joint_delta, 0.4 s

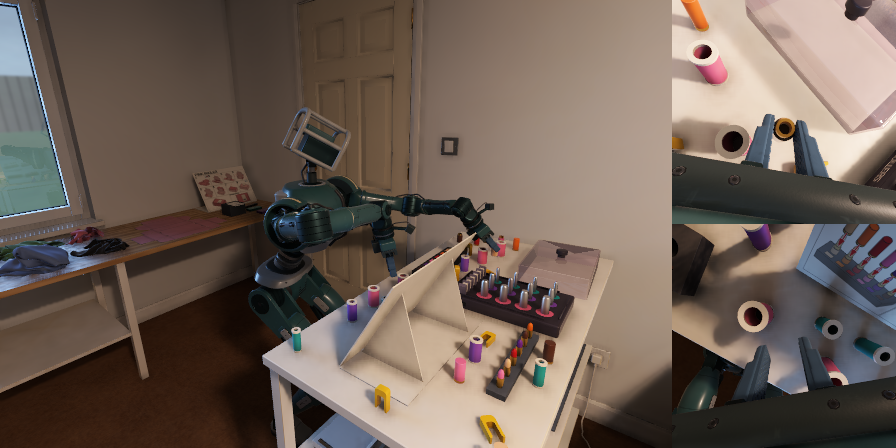R joints 114 48 -104 129 -85 76 55, 376 -141 96, 19 8 -98, 41 -91 0, 33. L joints 78 24 -68 72 37 -87 -114, 681 201 90, 59 27 -76, 41 -91 0, 22. Torso joints 249. Base. Camera 649 -1223 603, -38 88 -30, 92 39 -3

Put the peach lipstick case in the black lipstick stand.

L474632535771556415519490 B500500500
